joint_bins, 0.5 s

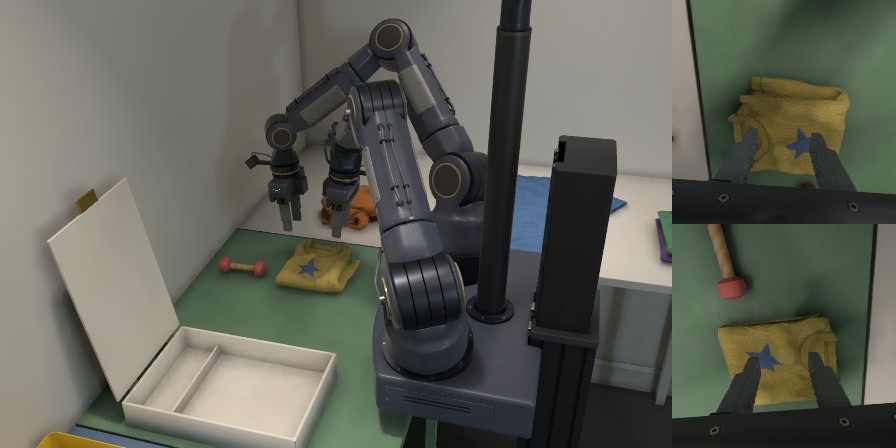R joints 28 40 31 98 -45 59 -152, 466 -253 124, -7 4 -100, -3 -100 -4, 45. L joints -65 70 -10 69 -7 58 64, 346 -254 126, 9 4 -100, 0 100 4, 49. Torso joints 557. Base. Camera -115 1131 984, 28 -82 -50, -95 -30 -3

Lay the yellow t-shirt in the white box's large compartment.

167 146 135 118 142 112 84 128 124 183 125 52 127 180 135 123 128 128 128 128
